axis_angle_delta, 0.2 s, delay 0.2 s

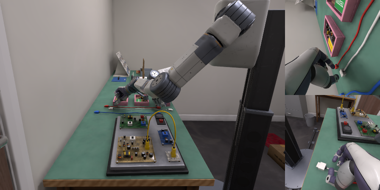R 348 -112 29, -47 -4 -88, -9 100 0, 8, tips 17 30 107, 18 63 108, 6 43 74, -10 40 66, -21 39 60. L 649 -8 46, 64 29 -71, -42 91 0, 8, tips 15 -30 124, 15 -63 125, 6 -44 74, -10 -40 66, -21 -39 60. Base. Camera 162 975 442, 29 -91 -30, -95 -31 3

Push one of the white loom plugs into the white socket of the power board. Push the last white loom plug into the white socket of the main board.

right position: -0.7 -0.1 -1.0; rotation: -0.23 0.95 0.19 2.1; gripper: 0.8; thumb: 0.0 0.0 0.0; index: 0.0 0.0 0.0; middle: -0.1 0.0 0.0; ring: 0.0 0.0 0.0; little: 0.0 0.0 0.0
left position: 0.4 0.3 -1.0; rotation: -0.01 0.01 -1.00 1.0; gripper: 0.8; index: 0.0 0.0 0.0; middle: 0.0 0.0 0.0; ring: 0.0 0.0 0.0; little: 0.0 0.0 0.0
base: 0.0 0.0 0.0
